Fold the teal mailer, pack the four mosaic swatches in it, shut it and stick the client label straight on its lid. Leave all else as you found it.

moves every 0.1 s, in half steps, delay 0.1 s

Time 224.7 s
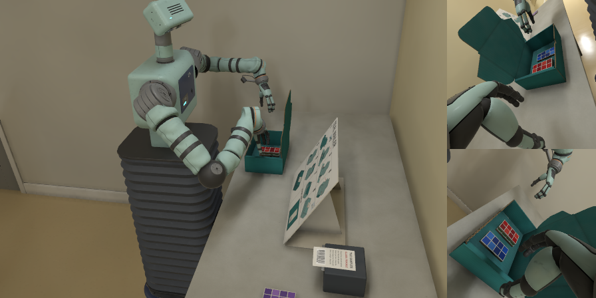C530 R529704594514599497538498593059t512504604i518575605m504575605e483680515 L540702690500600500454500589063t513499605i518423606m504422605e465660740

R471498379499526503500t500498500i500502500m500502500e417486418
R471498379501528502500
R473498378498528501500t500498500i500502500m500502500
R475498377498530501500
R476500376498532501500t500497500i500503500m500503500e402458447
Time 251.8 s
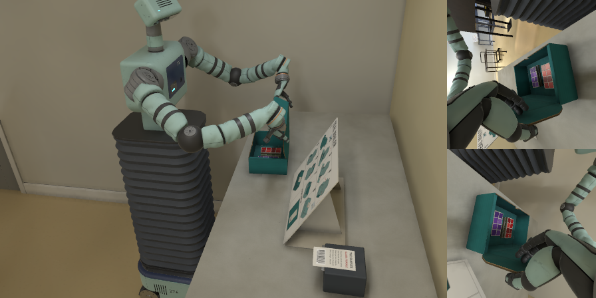C530 R549690586560578518460510591026t513521604i518558605m503561605e465660538 L561690657551578464568490573027t512483605i517445606m504442605e504677730

R483502511518512486500t502517493 L483504493480488492500t503477494i500511495m500505498
R490500507511508492500t501513495i500492497m500488496 L489502497486492496500t504470490i499514493m500509497
R496498505i500491497m500489496 Lt502480492m500509496
Rt502514495m500489497 L498498501t502486495i499511496m500512496
Rt503516493i499492497 Lt502487495i500512495
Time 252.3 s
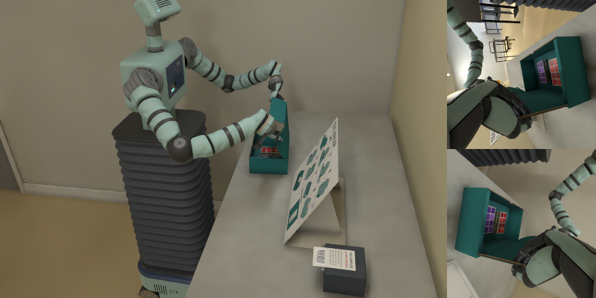C530 R546691588568570520469503595003t512534601i517545601m503555604e458667536 L558691656558570458561497579004t512467601i517455602m503446604e496685731

Rt504517493i499492497m500491497 Lt503486495i500513495m501510497
Ri500491497m501490497 Lt503484494i501513495m501510497
Rt504515494m501491497 Lt503485494i501512495m500508497
Rt504514495i500491497 Lt504487495i502509496m500505498
R496500505503508496500t504517493i499490496m500491497 L494498497496490497500t504484494i502513494m500506498
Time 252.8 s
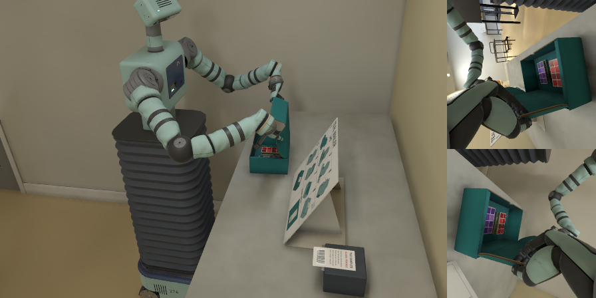C530 R546691588568570521468503595001t512534602i518544603m504552605e458667536 L558691656557570458562497579001t511468602i514457603m504451603e496685731

R491504514506520494500t504518491m500491496 L486500491492478498500t504483493i502514493
R490506523511532492500t505520491i500488495m500490496 L481504481486470496500t504481492m500507497
R493506533515538490500 L481506469482464496500t504479491i499512494e445554464
R493510538515536485500t505521490m500494498 L480508466481464490500t504478490m500503499
R489516535511530478500t505523489i495493496m500497499 L477514469482470483500t504477490i499512494m500500501
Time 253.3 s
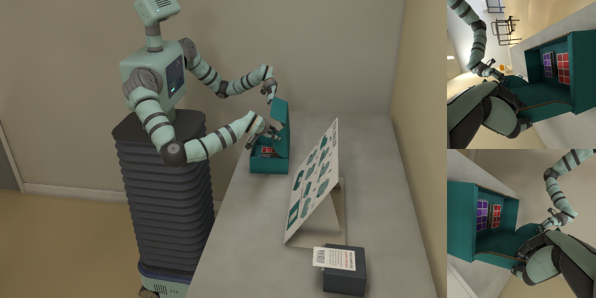C530 R544691592575565510489497599000t513533603i521541602m504546603e451672535 L555691653567565465543504590000t511469603i517460602m504456602e487693728

R481522528506518468500 L472522481485482472500
R470528520498506458500i496490495m499500500 L467526493488492461500t503479491i499515492m500502499
R466530513493502452500t504520490i499485493 L464532501491498453500
R464534510492500450500 L464536505492500450500i499517490e404518515
R466536509492498450500i496484491 L467538506492502450500e423506530
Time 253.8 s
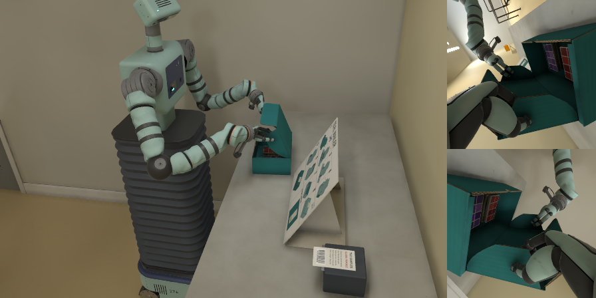C530 R538696598593537500502494600000t515535602i520545604m503546603e435688541 L547696649588537469531506595000t512468603i517458604m504457602e462705723

R469536510492500450500t504521490i500482491m501497500 L469538505492502450500
R478528501495502464500e528432442 L476530506495500464500
R488514495e525454466 L489516506
R495502498498500496500
hold
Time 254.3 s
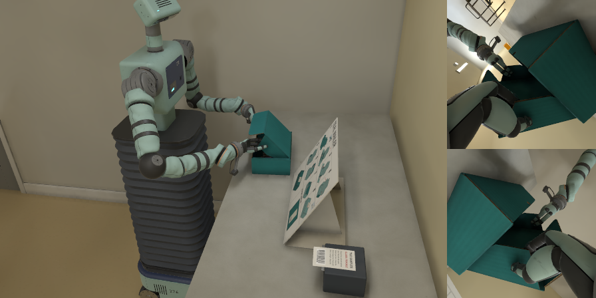C530 R532703598600504499501499600000t514536603i517545604m504546604e433679533 L541703651595503468532500595000t512468603i517459603m504457602e451705733

R499496503 L497500499500500500500
Rt503519491
Rt501510496i500491496m500499499
Rt500500499i500501500m500501500
Rt500499500
Rt500499500i500502500m500502500
Rt500499500i500502500m500503500
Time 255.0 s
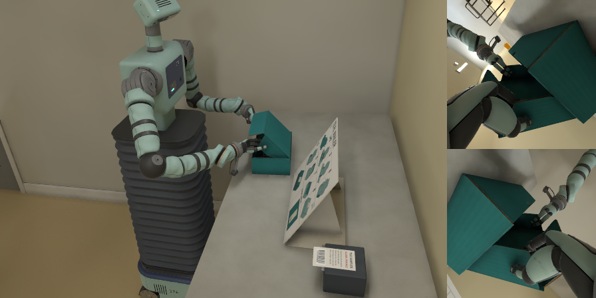C530 R532703598600503499501499600001t514533603i517547604m504546604e432679533 L541703651595503468532501595000t512468603i517459603m504457602e451704733

Rt500498500i500503500m500504500 Lt503481492
Rt499493501i500506501m500507501
Rt499491501i500506501
Rt499492501i500505501m500504501
Rt499495500
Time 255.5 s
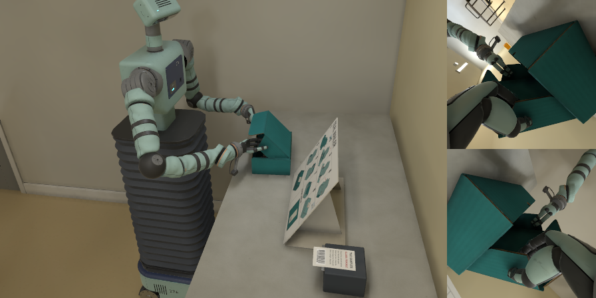C530 R532703598600503499501499600015t513525604i517552605m504553605e432679533 L541703651595503468532501595000t512468603i517459603m504457602e451704733

Rt500499500m499501500
Rt500501500
R478496501t500499500i501503500m500503500
R446496501t500501500i501501500m500501500 Li499517490
R423494491t500499500i500503500m500503500
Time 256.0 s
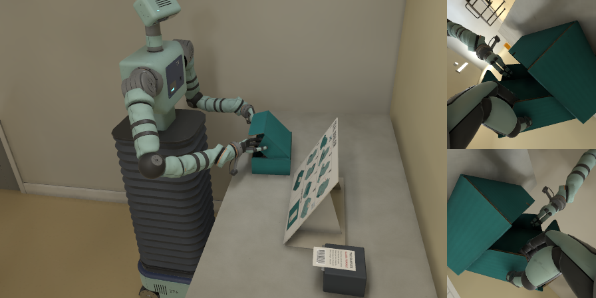C530 R530703599600503499501499600021t513522604i517555606m503556605e431680533 L541703651595503468532501595000t511468603i517459603m504457602e451704733

R412494474t500501500i500501500m500501500
R421494449501500502500t500496500i500504500m500504500
R443492422505500504500t500499500i500501500m500501500
R466486427514500513500t500494500i500505500m500505500e498396449
R484478457525502530500t500499500i500501500m500501500
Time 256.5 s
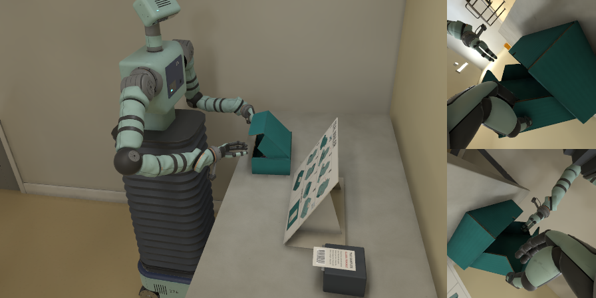C530 R510702587600506498502498600027t513520604i518559606m503559605e415666523 L541703651595503468532501595000t512468603i517459603m504457602e451704733

R497474481533504541500t500495500i500505500m500505500
R500470496538502546500t500499500i500501500m500501500
R502468499539502547500t500495500i500505500m500505500 Li499518489
R502470499539504547500t500499500i500501500m500502500
R502470499539504547500t500495500i500505500m500505500
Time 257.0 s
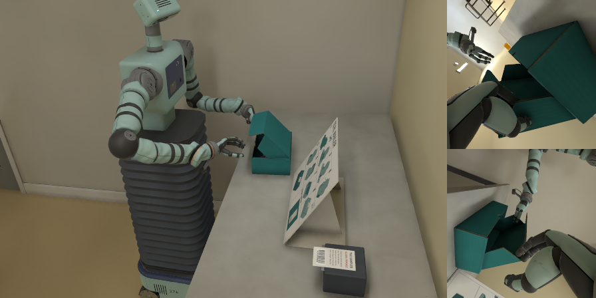C530 R508697581590542504510469595035t513516604i518564606m503564605e418648517 L541703651595503468532501595000t511468603i517459603m504457602e451704733

R504470498539504547500t500499500i500502500m500502500
R504470500540504549500t500494500i500505500m500504500
R504472500540502549500t500498500i500502500m500502500 Lt503482493
R504472498540504549500t500494500i500504500m500504500
R504472498540504549500t500497500i500501500
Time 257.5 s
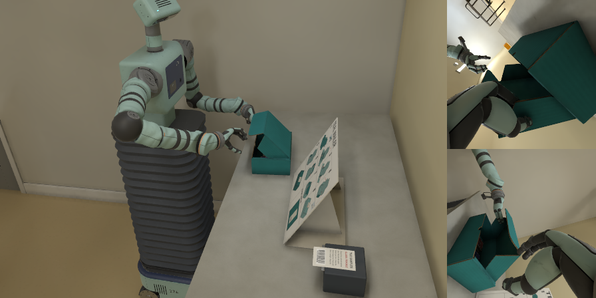C530 R508691581563574524533447578046t512510604i518569606m503569605e425632515 L541703651595503468532501595000t511469603i517459603m504457602e451704733

R513472516532510547500t500494500i500505500m500505500
R527470542517520545500t500498500i500501500m500502500
R530476557504522538500t500495500i500505500m500505500
R520482551496516527500
R514482535493514517500 Lt504480492i498520488m500504498
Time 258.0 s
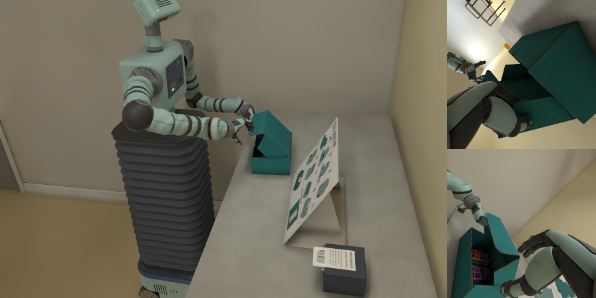C530 R513685589533588535565452559056t512505605i518573606m503574605e433628516 L541703651595503468532501595000t511469603i517459603m504457602e451704733

R517484532493516513500m500501500
R519486535494516514500
R521484539494516514500t500499500i500501500e550532517
R533478562490524523500
R547472588485534535500i500501500m500501500
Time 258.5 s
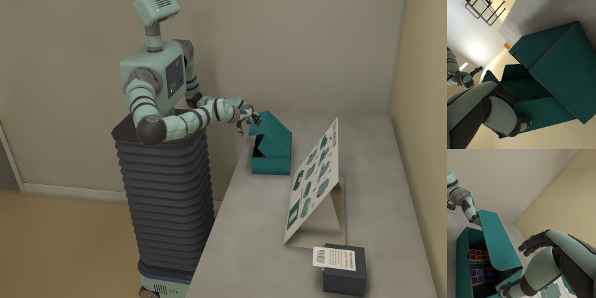C530 R517681598523594526580467551062t512502605i518576606m503577605e442641519 L541703651595503468532501595000t512469604i518460603m504458602e451705732

R554476603483534536500
R553488608485526528500
R540508592491516516500
R527526567
R516538539
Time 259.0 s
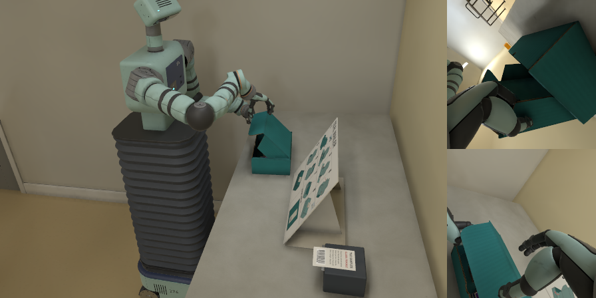C530 R530679623500599511595496530063t512501605i518577606m503578605e477641542 L541703651595503468532501595000t512469604i518460604m504458602e451705732

R508540516
R502528504500500500500
hold
hold
R500498500
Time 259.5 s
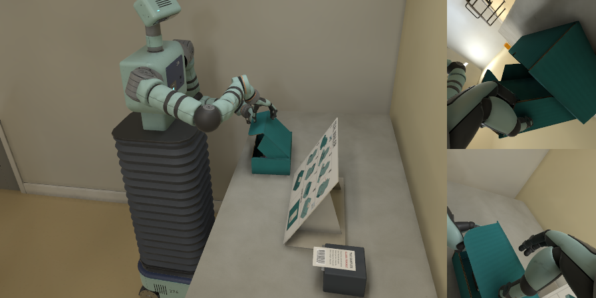C530 R533687629500599511595497530063t512501605i518577606m503578605e481646548 L541703651595503468532501595000t512469604i518460604m504458602e451705732

hold
Lt502482493i498517489m500502499
Lt501492498i499508497m500501500
Lt500501500i500499500m500499500
Lt500501500i500499500
Lt500502500i500498500m500498500
Lt501502500i500498500m500498500
